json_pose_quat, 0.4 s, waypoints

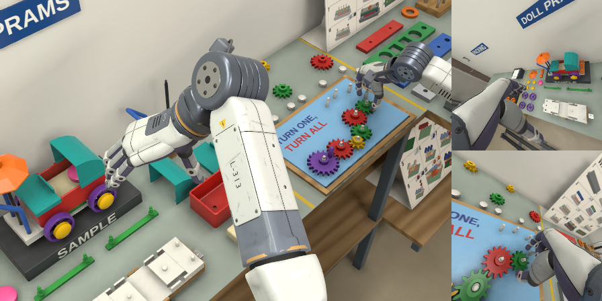R 207 -623 46, 0 0 -100, 48 -88 0, 33, tips 15 14 124, 15 78 125, 6 45 64, -10 43 56, -22 42 51. L 625 -2 420, 0 0 -100, -100 0 0, 96, tips 15 12 123, 21 -106 124, 4 -106 125, -13 -107 122, -28 -104 102. Base. Camera 484 548 1074, 5 -68 -73, -100 -9 1
{"right": {"position": [0.207, -0.623, 0.046], "rotation": [0.001, 0.968, 0.250, 0.000], "gripper": 0.033, "thumb": [0.015, 0.014, 0.124], "index": [0.015, 0.078, 0.125], "middle": [0.006, 0.045, 0.064], "ring": [-0.010, 0.043, 0.056], "little": [-0.022, 0.042, 0.051]}, "left": {"position": [0.625, -0.002, 0.420], "rotation": [0.000, 0.707, -0.707, 0.000], "gripper": 0.096, "thumb": [0.015, 0.012, 0.123], "index": [0.021, -0.106, 0.124], "middle": [0.004, -0.106, 0.125], "ring": [-0.013, -0.107, 0.122], "little": [-0.028, -0.104, 0.102]}, "base": [0.000, 0.000, 0.000]}

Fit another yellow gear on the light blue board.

{"right": {"position": [0.279, -0.629, 0.072], "rotation": [0.011, 0.942, 0.334, -0.012], "gripper": 0.024, "thumb": [0.015, 0.020, 0.124], "index": [0.015, 0.073, 0.125], "middle": [0.006, 0.043, 0.074], "ring": [-0.010, 0.040, 0.066], "little": [-0.021, 0.039, 0.060]}}
